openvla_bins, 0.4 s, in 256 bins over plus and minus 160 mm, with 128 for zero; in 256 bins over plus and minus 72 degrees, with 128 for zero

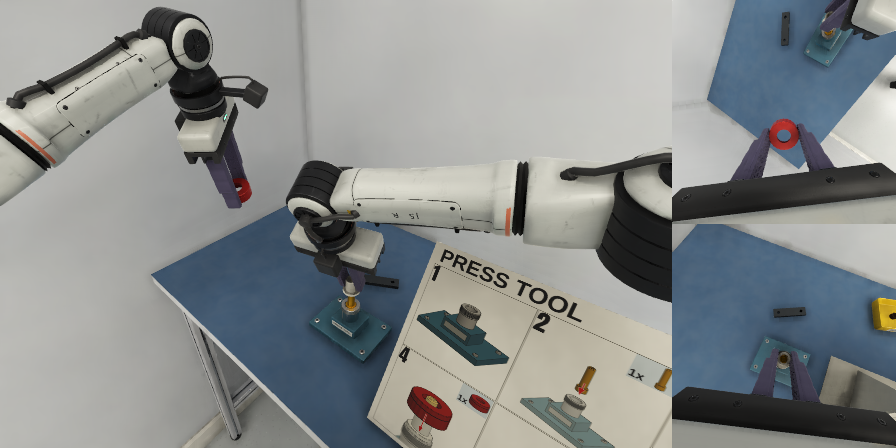R 29 104 581, 19 54 82, 90 24 -36, 21. L -184 -63 588, 3 62 78, -1 78 -62, 49. Base. Camera 1394, 0 -84 -54

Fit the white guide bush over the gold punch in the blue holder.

128 148 141 128 128 128 0 128 128 128 128 128 128 77 128 128 128
